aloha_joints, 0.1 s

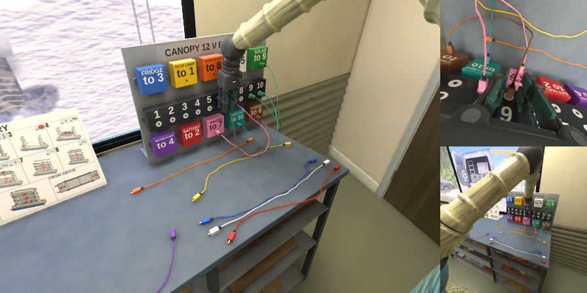R joints 132 31 15 82 -43 -46 20, 887 -436 1058, 19 -2 -98, 11 99 0, 26. Torso joints 706. Camera 231 162 1439, 64 -54 -55, -66 -75 -3
[2.300, 0.540, 0.256, 1.439, -0.756, -0.800, 0.343, 0.23, 0.706]

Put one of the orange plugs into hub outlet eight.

[2.335, 0.555, 0.261, 1.467, -0.764, -0.814, 0.296, 0.23, 0.706]
